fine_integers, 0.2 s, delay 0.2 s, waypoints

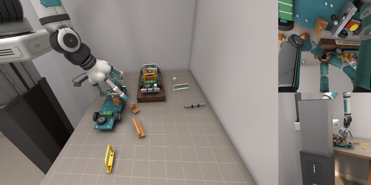R 432 -72 126, 38 31 -87, 54 69 47, 22, tips 0 -20 132, 97 -32 141, 11 15 132, -12 15 133, -97 -32 141. Base. Camera 571 -560 406, -6 84 -55, 99 0 -11
43248,-7224,12555,9518,26493,6230,2186,0,-1978,13228,9743,-3212,14075,1092,1466,13196,-1160,1472,13266,-9717,-3194,14055,0,0,0

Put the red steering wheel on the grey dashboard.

42239,-5228,10555,3098,28434,8653,1789,0,-1707,13035,9709,-3210,14093,945,1349,13081,-1016,1373,13195,-9757,-3202,14116,-41,-38,-1
